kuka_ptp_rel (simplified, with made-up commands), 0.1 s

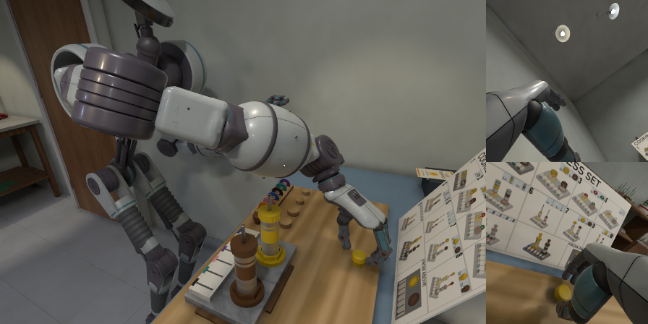R joints 125 29 -120 95 51 -65 102, 842 -101 63, 3 -1 -100, 94 -33 3, 45, tips 21 25 153, 33 91 155, 9 91 154. L joints -9 13 17 141 12 21 5, 477 313 249, 100 -1 -2, -2 9 -100, 119, tips 21 14 152, 30 -130 154, 6 -130 154. Torso joints 422. Base. Camera 876 -690 543, -47 79 -40, 87 49 -5

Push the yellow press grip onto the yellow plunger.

R: PTP_REL {A1 -0.19, A2 -0.01, A3 0.00, A4 -0.07, A5 -0.17, A6 0.05, A7 0.08}
R: GRIP(36.4)
R: SET_thumb({thumb_x 0.0, thumb_y 1.5, thumb_z 0.0})
R: SET_index({index_x 0.0, index_y -2.2, index_z 0.0})
R: SET_middle({middle_x 0.0, middle_y -1.6, middle_z 0.0})
